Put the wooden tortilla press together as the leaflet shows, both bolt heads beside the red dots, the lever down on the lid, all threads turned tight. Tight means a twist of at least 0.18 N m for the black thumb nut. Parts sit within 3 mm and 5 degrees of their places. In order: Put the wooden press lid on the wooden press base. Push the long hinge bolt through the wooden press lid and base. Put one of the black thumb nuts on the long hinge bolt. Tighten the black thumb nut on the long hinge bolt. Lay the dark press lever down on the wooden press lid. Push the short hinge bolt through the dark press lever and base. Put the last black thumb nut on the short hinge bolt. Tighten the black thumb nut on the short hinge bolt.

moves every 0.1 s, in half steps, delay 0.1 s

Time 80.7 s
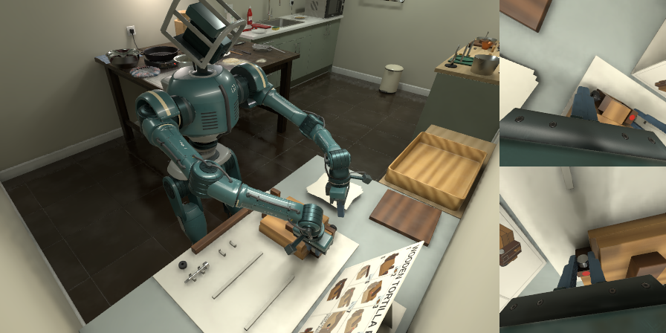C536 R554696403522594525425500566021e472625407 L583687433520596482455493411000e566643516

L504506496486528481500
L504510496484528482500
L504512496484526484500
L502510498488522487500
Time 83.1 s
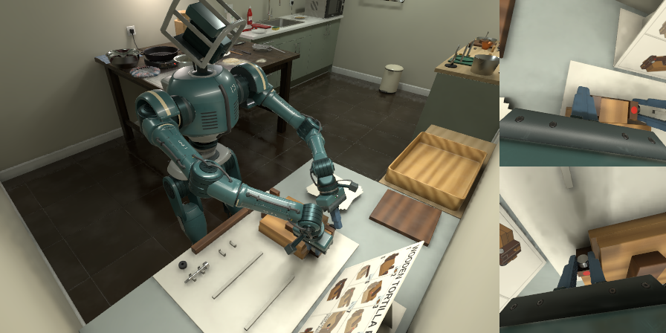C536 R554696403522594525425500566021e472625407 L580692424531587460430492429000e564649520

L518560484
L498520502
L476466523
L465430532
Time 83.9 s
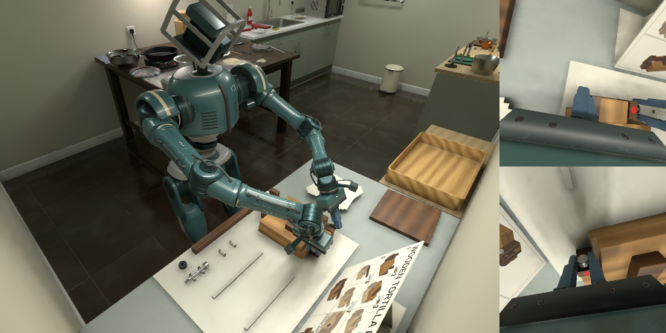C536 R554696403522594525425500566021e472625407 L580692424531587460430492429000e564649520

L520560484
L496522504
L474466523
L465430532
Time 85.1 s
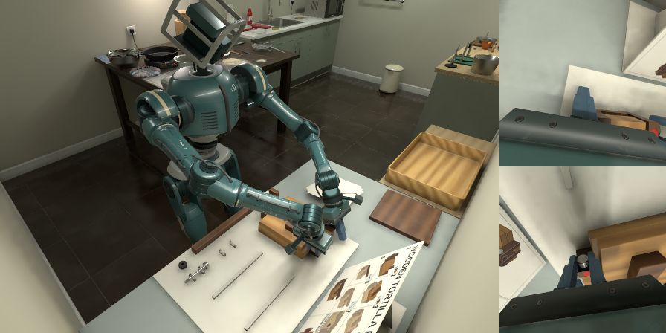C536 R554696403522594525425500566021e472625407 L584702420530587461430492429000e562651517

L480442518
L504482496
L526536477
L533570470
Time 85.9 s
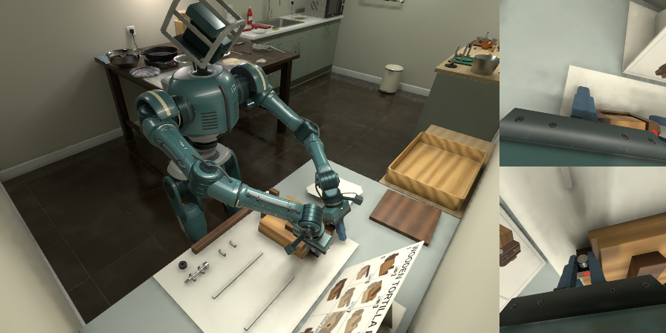C536 R554696403522594525425500566021e472625407 L584702420530587461430492429000e562651517

L496434555
L531458563
L533482543
L514496515
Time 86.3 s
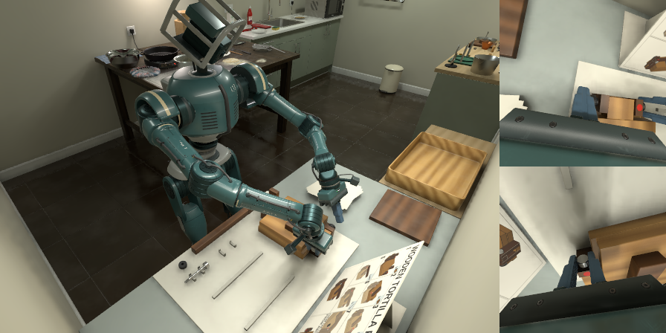C536 R554696403522594525425500566021e472625407 L583689431531586460430492429000e568648527

hold
hold
hold
hold
hold
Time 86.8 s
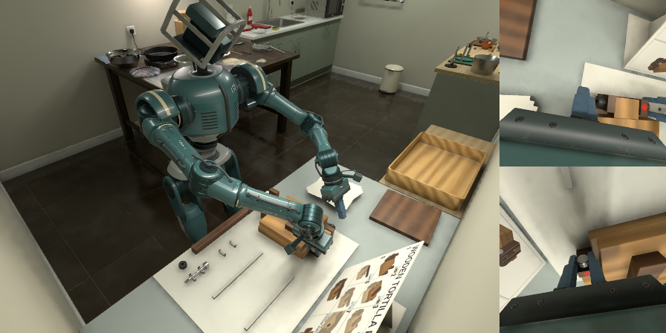C536 R554696403522594525425500566021e472625407 L585689433530587460430492429000e568648529

L482510468500498498500
L469526437500496498500
L489554437
L519576458
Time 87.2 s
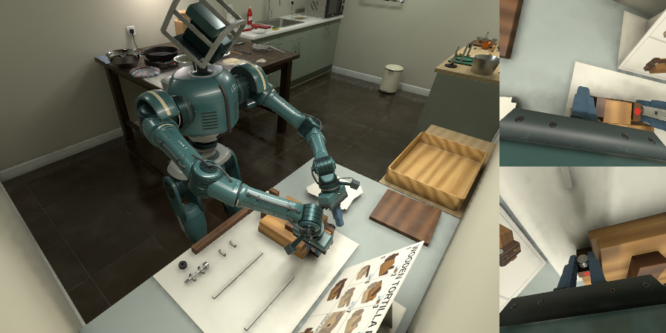C536 R554696403522594525425500566021e472625407 L581693424531586461431493428000e566649522

L520560484
L498522504
L476466521500500500500
L463432532
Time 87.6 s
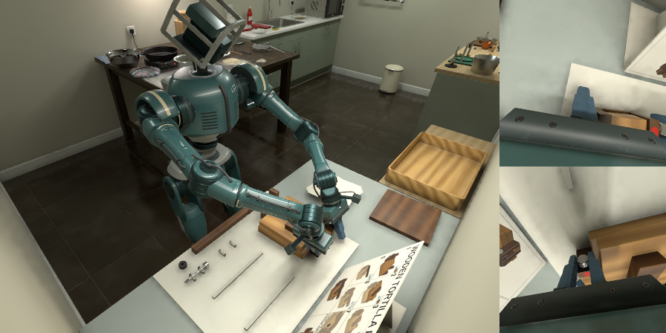C536 R554696403521594525424500565021e472625407 L583701422532586461431493428000e562651517

L476442521
L502480500
L526534477
L533570470
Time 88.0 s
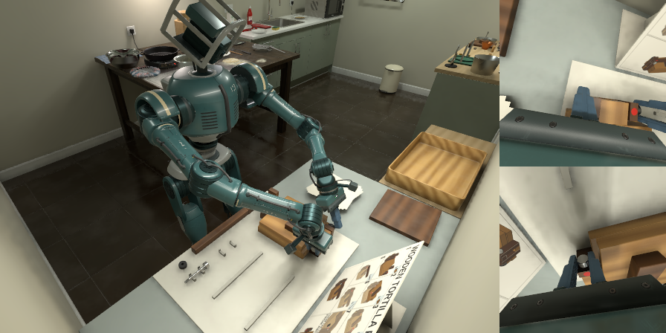C536 R554696404522594525425500566021e472625407 L581693424532586461431493428000e564649520

L518560484
L496520504
L476466523
L465430532
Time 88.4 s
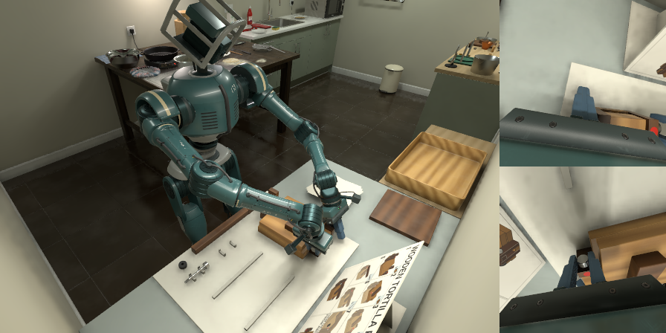C536 R554696404521594525424500565021e472625407 L583701422532587461431493428000e562651517

L476442521
L502480496
L526534477
L533570470
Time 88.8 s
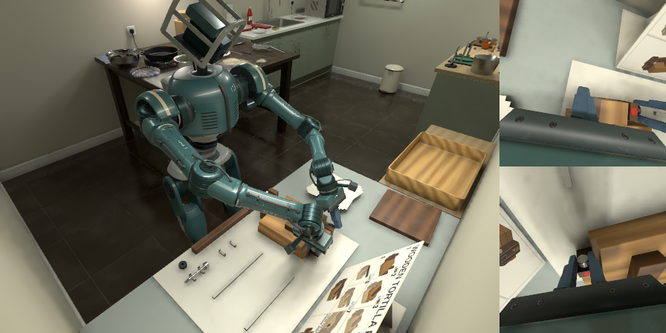C536 R554696404522594525425500566021e472625408 L582695423532587461431493428000e564650519

L518560484
L496522502
L476466521
L465430530
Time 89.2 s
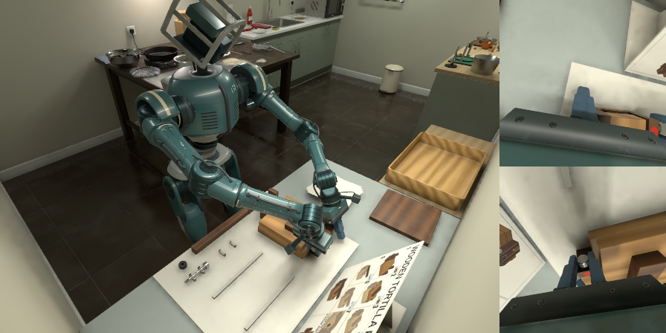C536 R554696404521594525424500565021e472625407 L583701422532587461431493428000e562651517

L478442521
L504480498
L526534477
L533570468
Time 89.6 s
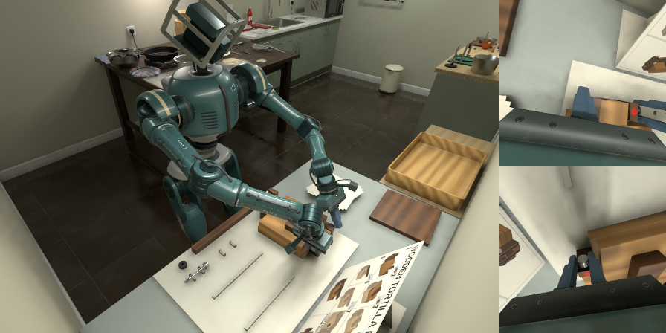C536 R554696404522594525425500566021e472625408 L581693424532586461431493428000e565649521

L518560484
L496520502
L476468521
L467432530
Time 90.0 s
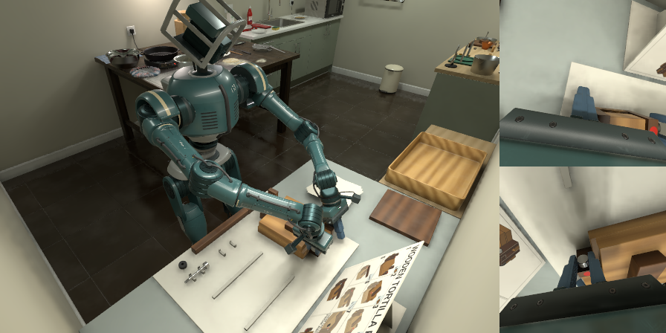C536 R554696404522594525424500565021e472625407 L583701422532587461431493428000e562651517

L478442519
L504480498
L526534477
L533570470
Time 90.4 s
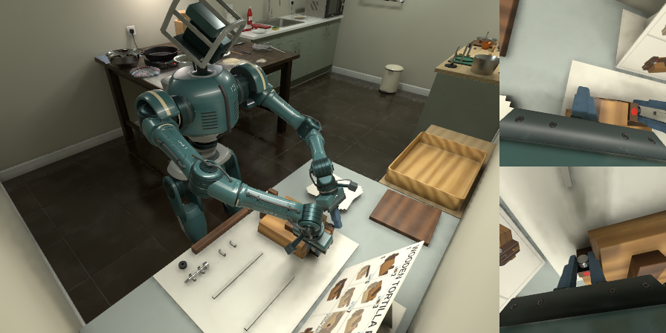C536 R554696404522594525425500566021e472625408 L581693424532586461431493428000e564649520

L518560484
L498520502
L476466521
L470428536
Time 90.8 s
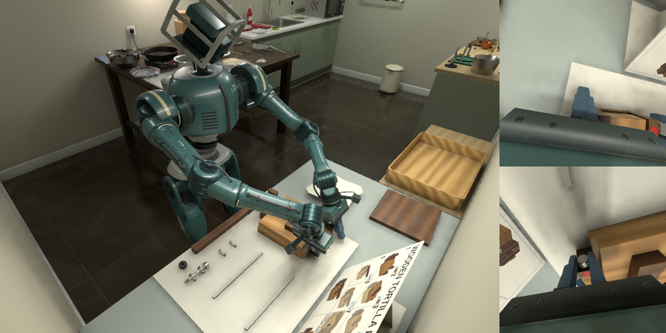C536 R554696404522594525424500565021e472625407 L583701422532587461431493428000e562651517

L494434555
L529458563
L531484545
hold
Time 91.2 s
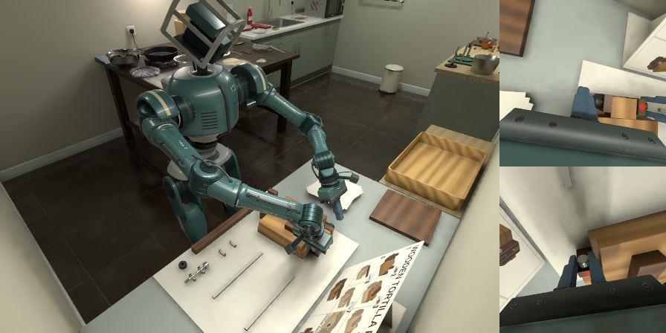C536 R554696404522594525425500566021e472625408 L584689433532586461431493428000e567649528

L502500500
hold
hold
hold
hold
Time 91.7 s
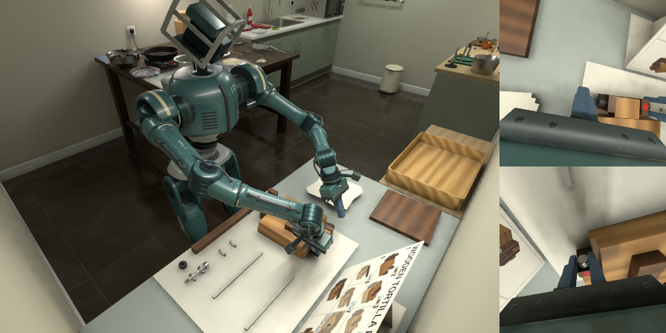C536 R554696404522594525425500566021e472625407 L584689434532587461431493428000e568648530

L482510466500498500500
L470524435498496500500
L491554435500496500500
L521576457500498500500
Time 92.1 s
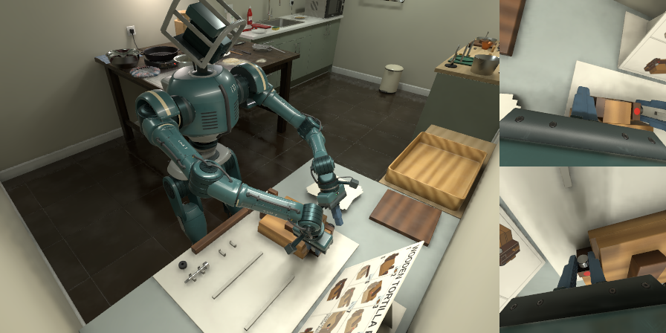C536 R554696404522594525425500566021e472625408 L581693425532586461433492427000e566649523

L518560484
L498522504
L474466523
L463432532
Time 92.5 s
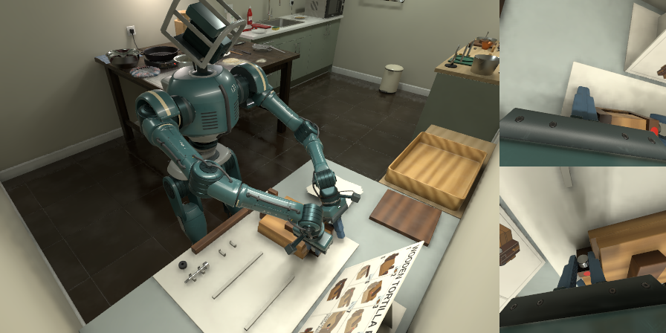C536 R554696404522594525424500565021e472625407 L583701423533586461433492426000e562652518

L474442521
L502480498
L526534477
L535572472
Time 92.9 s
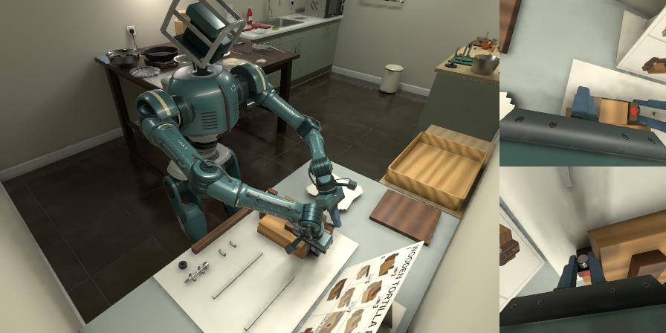C536 R554696404522594525425500566021e472625408 L580693425532586461433492426000e564650521

L519560486
L496520502
L476466521
L463432530
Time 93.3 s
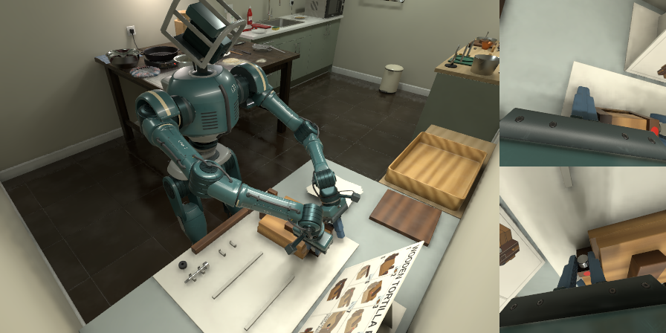C536 R554696404521594525424500565021e472625408 L583701423532586461433492426000e562652518

L474442521
L502480498
L526534477
L535570470
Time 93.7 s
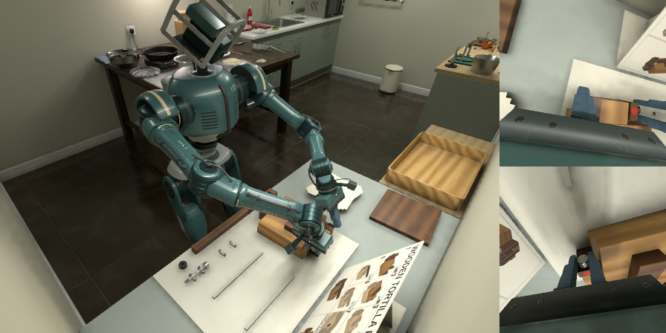C536 R554696404522594525424500566021e472625408 L581695424532586461433492426000e564650520

L518560484
L496520502
L476466521
L463430530
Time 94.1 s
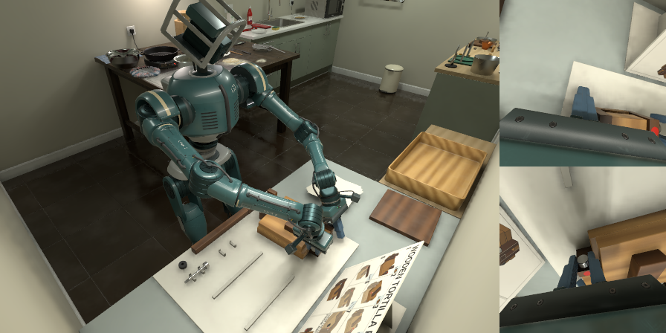C536 R554696404521594525424500565021e472625408 L583701423532586461433492426000e562652518

L476442521
L502478498
L526534477
L535570470
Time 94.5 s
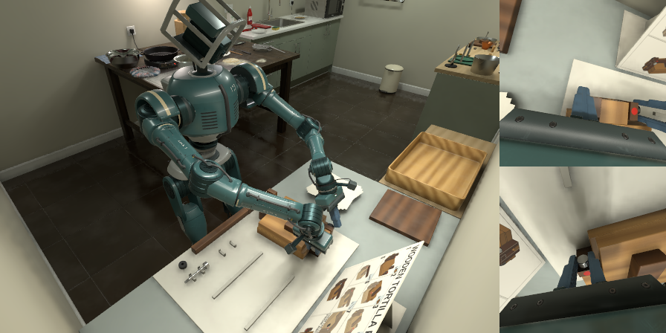C536 R554696404522594525425500566021e472625408 L581695424532586461433492426000e564650520

L520560484
L496522502
L474466521
L468428536
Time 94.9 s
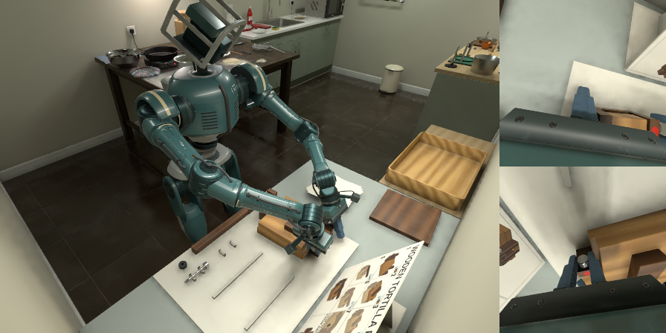C536 R554696404521594525424500565021e472625407 L583701423532586461433492426000e562652518

L492432557
L528458565
L529484545
L512494515
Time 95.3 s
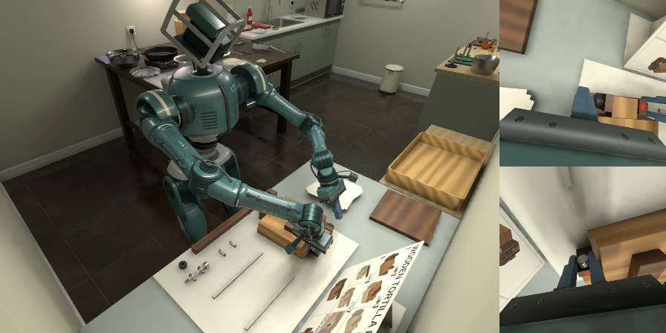C536 R554696404522594525425500566021e472625408 L583689434532586461433492426000e567650528

hold
L502500500
hold
hold
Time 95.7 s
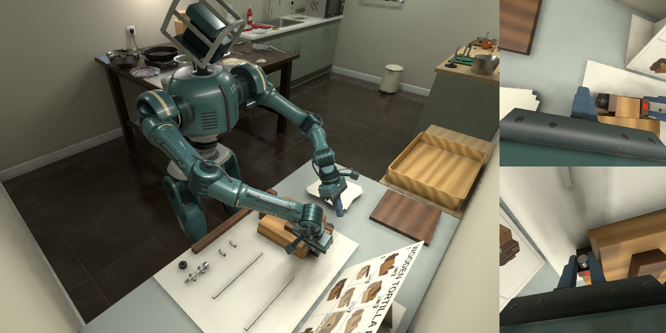C536 R554696404522594525425500566021e472625408 L584689435532586461433492426000e568649530

hold
L484510464500498500500
L472526431502496500500
L492554430
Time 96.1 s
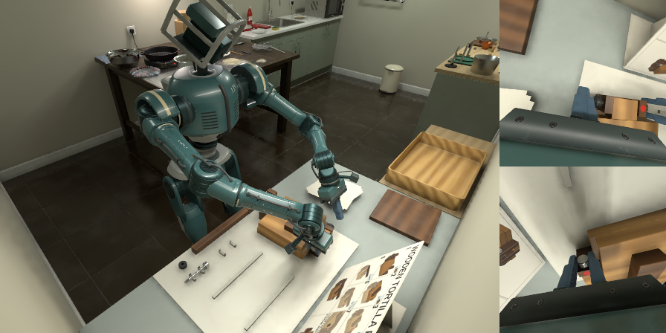C536 R554696404522594525425500566021e472625407 L582691430532587462434492426000e567649528

L521576455
L520562486
L498522504
L474466519
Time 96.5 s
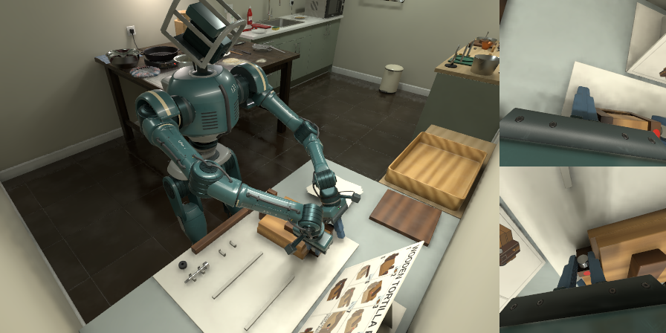C536 R554696404522594525424500566021e472625407 L583702423533587463434493425000e561652517

L461430531
L472442519
L500480498500500500500
L524534479
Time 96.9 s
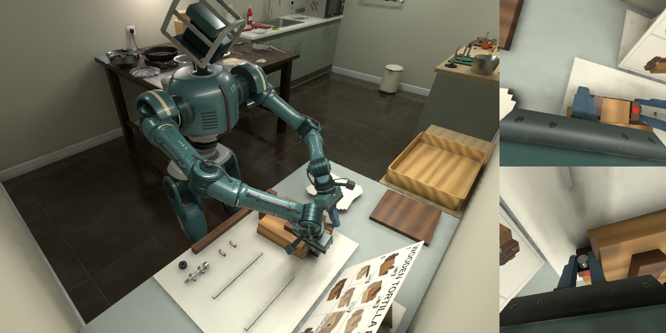C536 R554696404522594525424500565021e472625408 L579692426533586462434493425000e564650521

L535570472
L520560486
L498522502
L476466521
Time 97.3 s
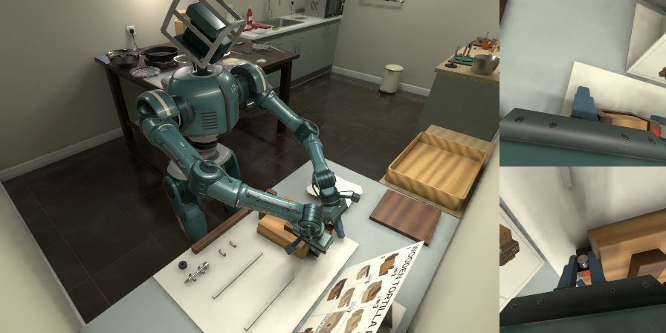C536 R554696404521594525424500565021e472625407 L583702423533587463434493425000e561652518

L463432530
L474442519
L500480498
L526532479
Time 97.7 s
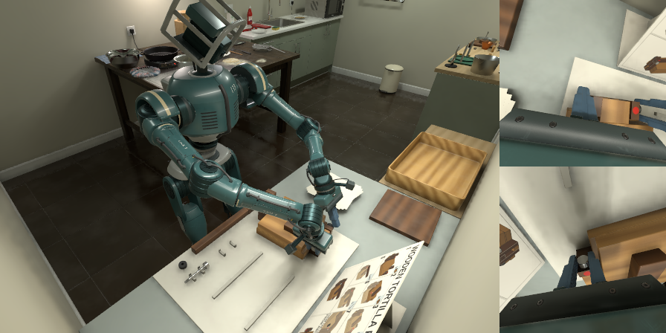C536 R554696404521594525424500565021e472625408 L579692426534586462434493425000e564650521

L535570472
L520560486
L496522502
L474466519
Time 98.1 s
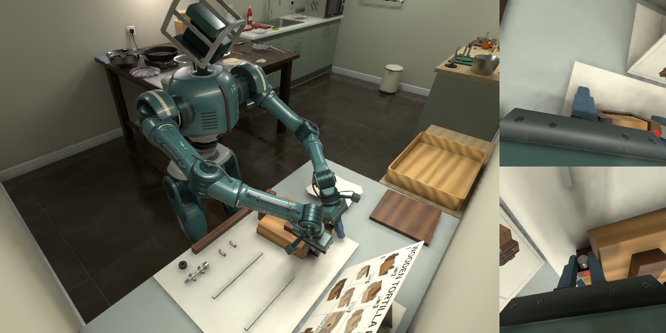C536 R554696404521594525424500565021e472625408 L583702423533587463434493425000e561652518

L463430530
L474440519
L502478498
L526534477
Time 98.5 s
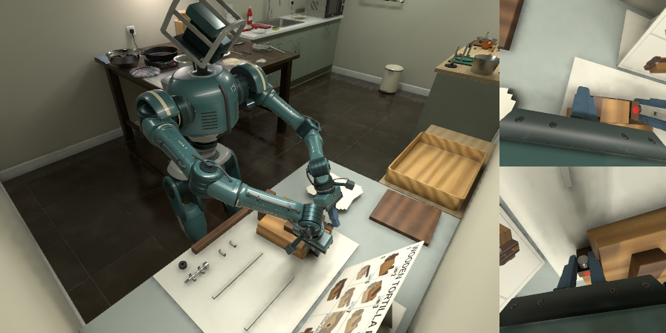C536 R554696404521594525424500565021e472625408 L579692426534586462434493425000e564650522

L535570472
L520560486
L496522502
L474466521
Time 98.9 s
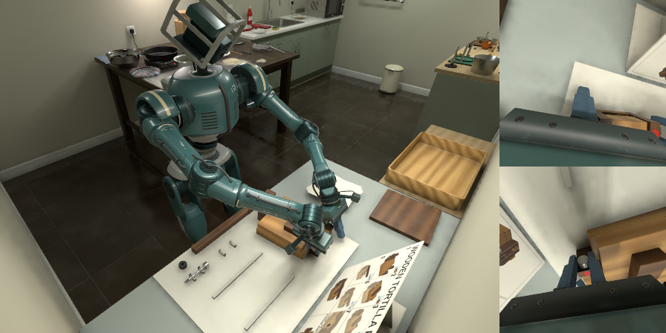C536 R554696404521594525424500565021e472625408 L583702423533587463434493425000e561652518

L465430530
L476442517
L502480498
L526534479
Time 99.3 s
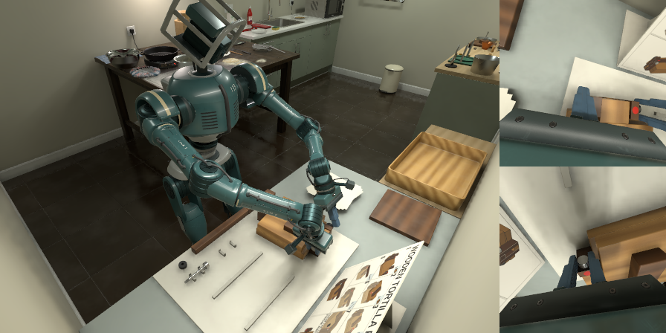C536 R554696404521594525424500565021e472625408 L579692426534586462434493425000e564650521

L535570472
L520560484
L496522502
L474466521
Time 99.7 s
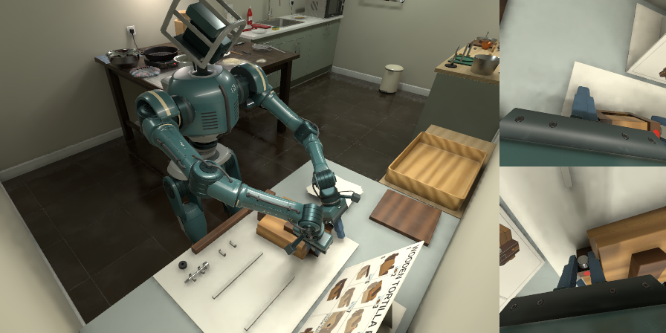C536 R554696404521594525424500565021e472625408 L583702423533586463434493425000e561652518

L466428536
L488432556
L526456566
L529482545
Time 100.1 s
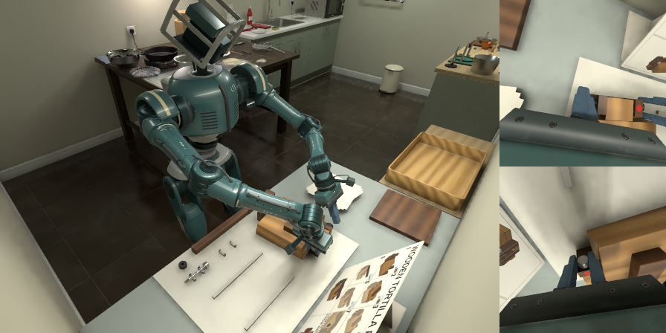C536 R554696404521594525424500565021e472625408 L580691432534586462435493425000e566650525

L514494515
hold
hold
hold
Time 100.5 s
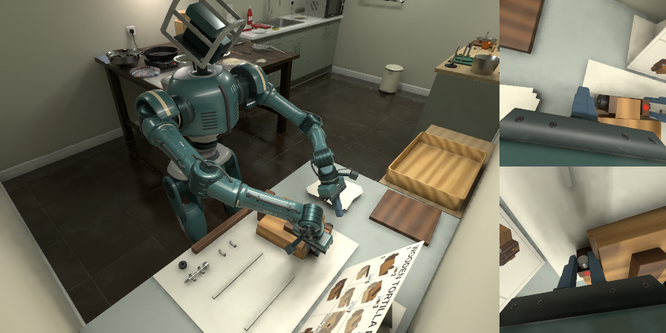C536 R554696404521594525424500565021e472625408 L583689435533586462434493425000e568649530

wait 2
L500494500
L500484500502496502510
L500478500504486504507
L498480498507476507506
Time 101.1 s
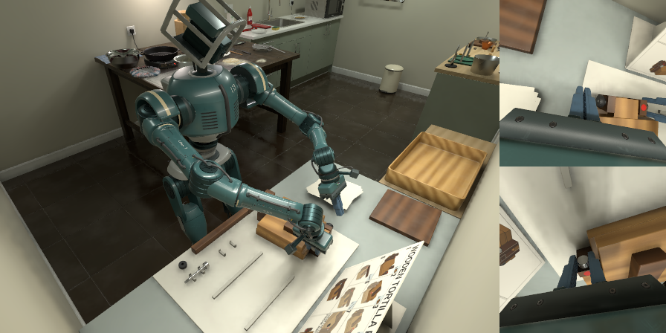C536 R554696404521594525424500565021e472625408 L583687435534587464436493423007e568649530

L496484498509468509500
L496488498511466511504
L496492498512464513500
L494496499510464513503
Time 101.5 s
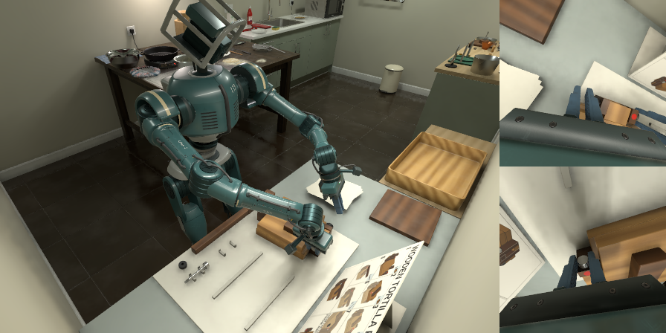C536 R554696404521594525424500565021e472625408 L582684435534591478456495410010e567647522

L494498499510464513500e494478464
L494498499508464513503
L494498497506464513500
L491500495506466513504e490480469
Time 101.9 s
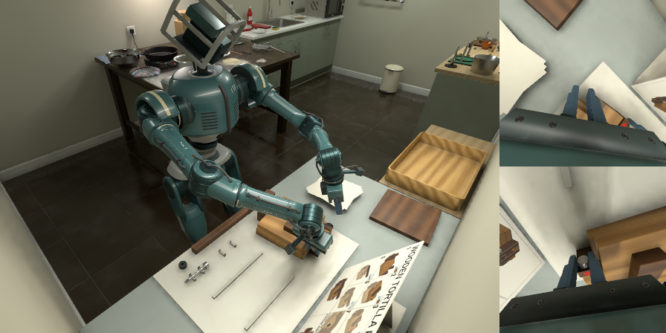C536 R554696404521594525424500565021e472625407 L581683435529595492483497402016e565643514

L491502495506466513500
L494502497504464516503
L492504497502464516500
L491504495502464516504
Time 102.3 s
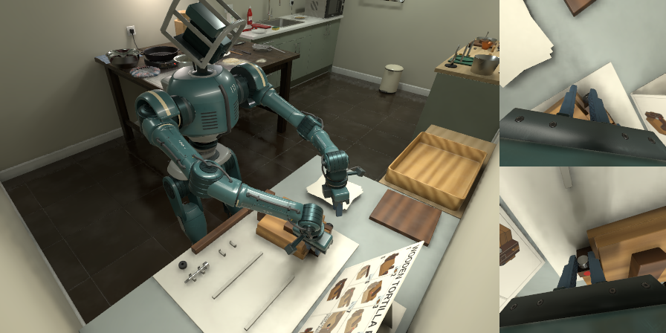C536 R554696404521594525424500565021e472625408 L579683434519598501510500400023e562640507

L491506493500464516500
L493506493500464514503
L491508493500466514500
L491508493498466514500
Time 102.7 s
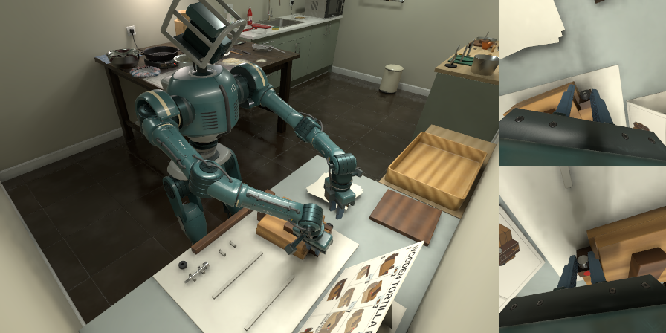C536 R554696404521594525424500565021e472625407 L577684433507600505536502407030e559639503

L491510491496464515500
L493512491496464515500
L493514491494464515500
L493516491494464515503
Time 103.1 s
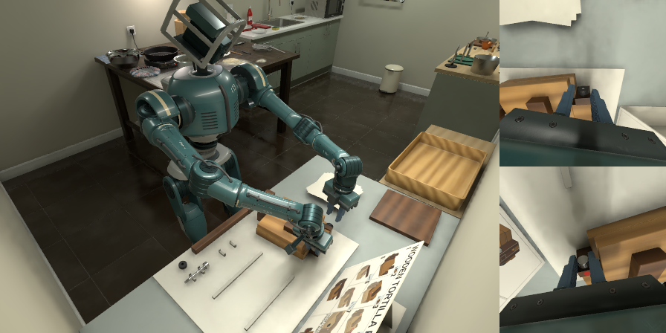C536 R554696404521594525424500565021e472625408 L575686431495600502559505419030e557640501

L493518491493466513500
L493518489491468511500
L495516493493474509500
L498514496497482506500
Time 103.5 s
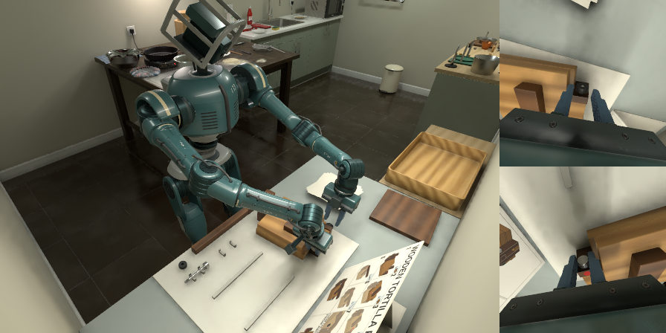C536 R554696404521594525424500565021e472625408 L574690429487599494577506436033e557643502

L500506496498490504500
hold
hold
hold
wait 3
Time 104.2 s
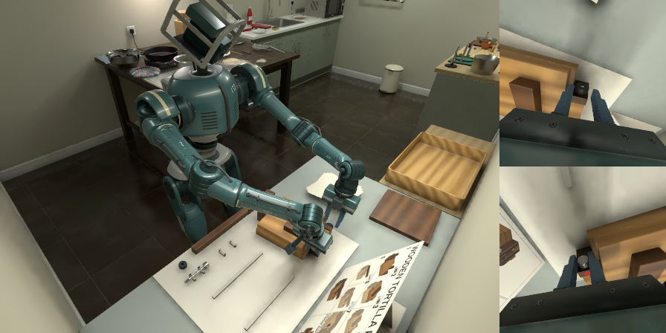C536 R554696404521594525424500565021e472625408 L574691429485599492580508441033e556644503

L500508500
L498514500498500500500
L496520498
L498522498498500500500
L498520498
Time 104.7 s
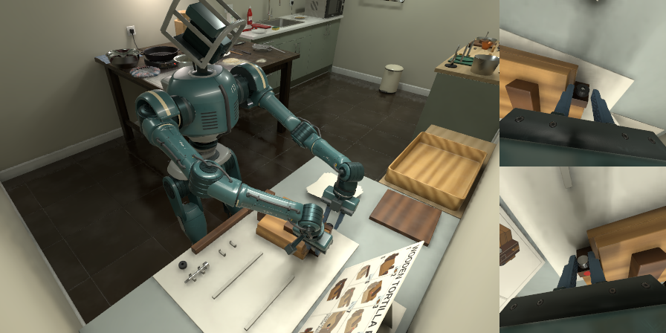C536 R554696404521594525424500565021e472625408 L573694429485598491580507441033e556645503

L498516500
hold
L500504500
L500502500500500500467
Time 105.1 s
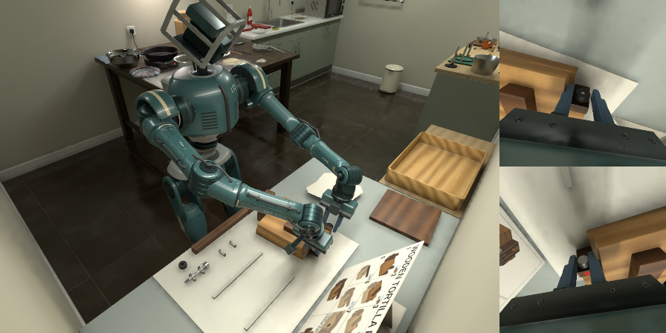C536 R554696404521594525424500565021e472625408 L573697429485598491580507441033e555647504

hold
hold
L500500500
L500500500498500498500
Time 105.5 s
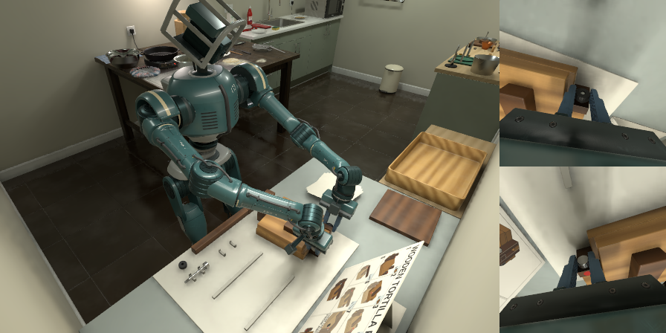C536 R554696404521594525424500565021e472625407 L573697429485598491580507441026e555647504

L500500500493500493500
L500500500488500485500
L500500500486500483500
L500500500486500483510
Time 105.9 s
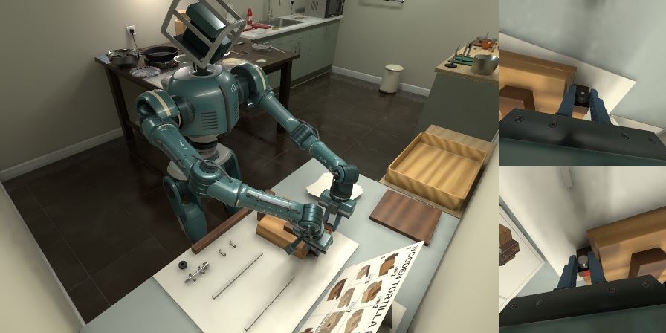C536 R554696404521594525424500565021e472625407 L573697428491599486580499441026e556650507

L500500500493500489506
L498500500498500496500
L500500500
L500500500500500502500
